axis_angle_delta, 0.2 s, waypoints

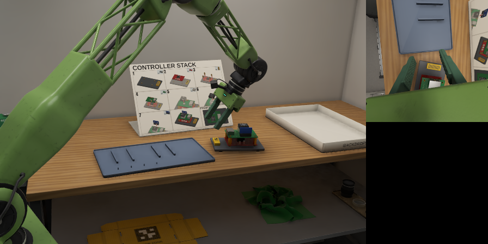R 852 162 933, -40 32 -86, 17 95 27, 56. Base. Camera -63 -807 1402, 59 73 -33, 78 -62 2

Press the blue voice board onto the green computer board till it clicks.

position: -3.0 0.7 0.0; rotation: 0.16 0.14 -0.98 22.0
base: 0.0 0.0 0.0
